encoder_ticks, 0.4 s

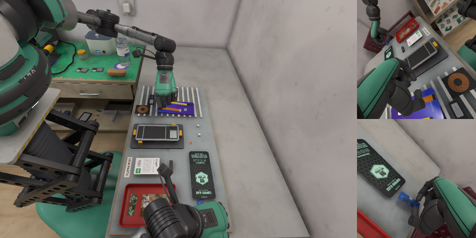R joints 37 53 -38 103 43 -57 24, 561 -252 34, 4 1 -100, 98 21 4, 6, tips 18 32 106, 18 61 108, 6 45 65, -10 42 57, -22 41 52. L joints 49 57 -49 111 93 -70 -49, 428 144 72, 0 0 -100, -2 100 0, 11, tips 17 -28 106, 18 -65 108, 7 -44 74, -10 -41 66, -22 -39 59. Torso joints 218. Base. Camera 457 -335 538, 6 65 -75, 100 -2 6
2470,2656,1621,3222,2538,1398,2325,6,18,32,106,18,61,108,6,45,65,-10,42,57,-22,41,52,2602,2695,1493,3310,3101,1255,1485,11,17,-28,106,18,-65,108,7,-44,74,-10,-41,66,-22,-39,59,218,0,0,2048

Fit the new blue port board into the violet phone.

2506,2663,1607,3276,2659,1379,2173,0,18,34,105,18,56,106,6,45,65,-10,43,57,-21,41,52,2602,2695,1492,3310,3101,1255,1485,12,17,-29,106,18,-65,108,7,-44,74,-10,-41,66,-22,-39,60,218,0,0,2048
